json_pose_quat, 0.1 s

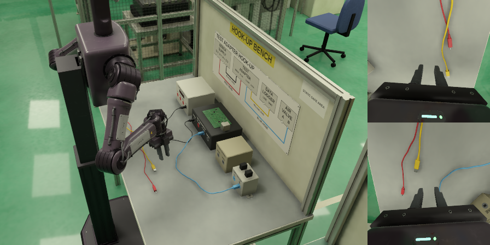R 223 -179 98, 8 -20 -98, 93 38 0, 29. L 204 355 96, 13 19 -97, -95 30 -7, 29. Base. Camera -128 -1338 1237, 29 74 -61, 93 -36 0
{"right": {"position": [0.223, -0.179, 0.098], "rotation": [0.090, 0.554, 0.826, -0.061], "gripper": 0.029}, "left": {"position": [0.204, 0.355, 0.096], "rotation": [0.109, -0.588, 0.800, 0.040], "gripper": 0.029}, "base": [0.000, 0.000, 0.000]}

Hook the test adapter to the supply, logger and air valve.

{"right": {"position": [0.197, -0.149, 0.097], "rotation": [0.080, 0.603, 0.791, -0.063]}, "left": {"position": [0.175, 0.401, 0.095], "rotation": [0.096, -0.639, 0.762, 0.056]}}
